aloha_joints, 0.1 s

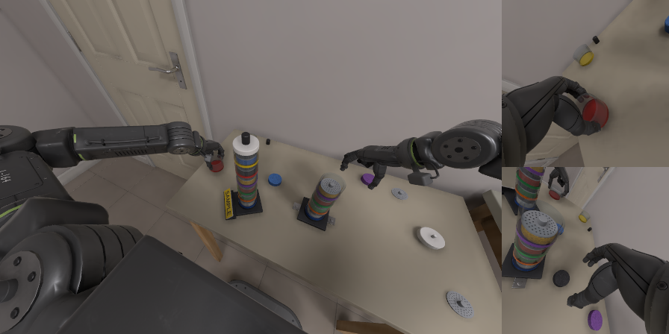R joints 119 45 -122 109 110 -38 -6, 502 -99 132, 0 0 -100, 49 87 0, 66, tips 12 0 104, 20 79 105, 5 79 105, -9 34 56, -18 33 50. L joints 114 87 -129 127 51 -52 55, 444 341 34, 0 0 -100, -100 0 0, 48, tips 13 -10 105, 20 -70 106, 5 -71 105, -8 -33 50, -18 -33 45. Torso joints 620. Base. Camera 123 35 488, 59 29 -75, 44 -90 0
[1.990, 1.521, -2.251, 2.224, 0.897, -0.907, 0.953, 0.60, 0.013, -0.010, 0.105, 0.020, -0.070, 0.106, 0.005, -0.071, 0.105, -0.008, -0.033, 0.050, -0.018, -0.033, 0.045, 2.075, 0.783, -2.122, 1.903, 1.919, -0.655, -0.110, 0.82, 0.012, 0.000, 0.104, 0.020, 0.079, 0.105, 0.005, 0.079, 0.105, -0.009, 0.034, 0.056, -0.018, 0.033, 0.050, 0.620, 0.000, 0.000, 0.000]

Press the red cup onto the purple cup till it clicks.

[2.035, 1.521, -2.198, 2.224, 0.994, -0.961, 0.898, 0.41, 0.016, -0.050, 0.091, 0.018, -0.049, 0.102, 0.005, -0.048, 0.099, -0.008, -0.034, 0.049, -0.017, -0.033, 0.044, 2.075, 0.784, -2.122, 1.904, 1.919, -0.655, -0.110, 0.83, 0.013, 0.000, 0.104, 0.020, 0.079, 0.105, 0.005, 0.079, 0.105, -0.009, 0.034, 0.056, -0.017, 0.033, 0.050, 0.621, 0.000, 0.000, 0.000]
